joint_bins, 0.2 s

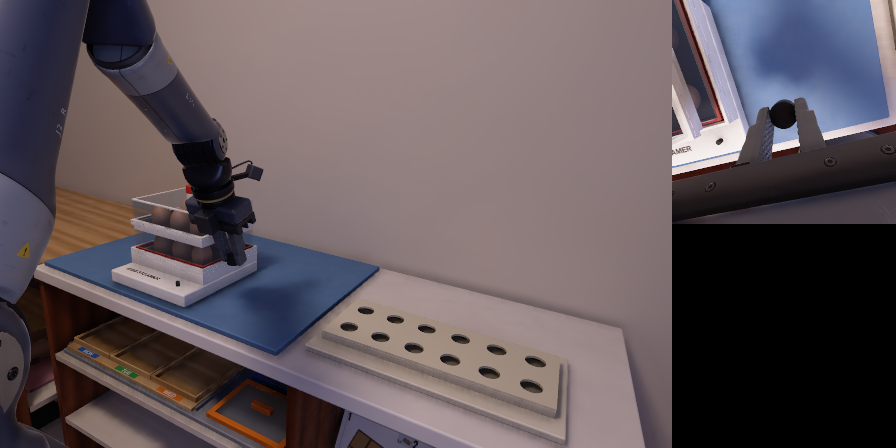R joints -21 37 87 -11 39 28, 557 165 125, 32 0 -95, 1 -100 1, 24. Torso joints 547. Base. Camera -15 -344 426, 85 44 -29, 48 -88 6

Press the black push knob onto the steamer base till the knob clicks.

106 124 135 118 129 157 37 128 128 128 128
